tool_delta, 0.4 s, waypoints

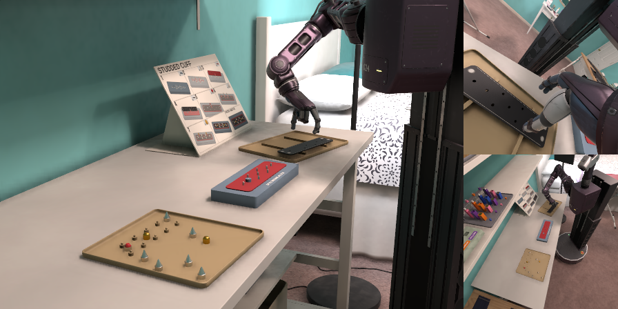R 223 396 1686, 0 100 -1, 75 -1 -66, 70, tips 12 -2 105, 20 81 105, 5 80 105, -9 34 55, -18 33 50. Base. Camera 475, 0 27 96, 100 0 0

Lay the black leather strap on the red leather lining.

R534491516501501502501t500500500i500500500m500501501l500501500 B500500500
